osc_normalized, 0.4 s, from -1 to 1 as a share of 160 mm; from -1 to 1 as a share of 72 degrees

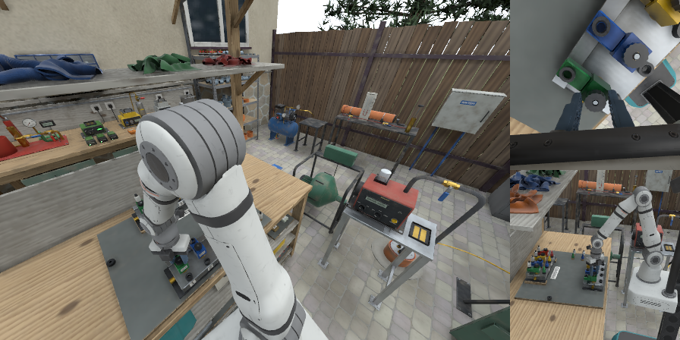R 402 129 118, 0 0 -100, -61 -79 0, 35. Base. Camera -6 97 728, 65 -49 -58, -60 -80 0

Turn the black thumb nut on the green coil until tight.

[-0.001, -0.002, 0.000, 0.003, 0.000, 0.708, 0.35, 0.000, 0.000, 0.000]
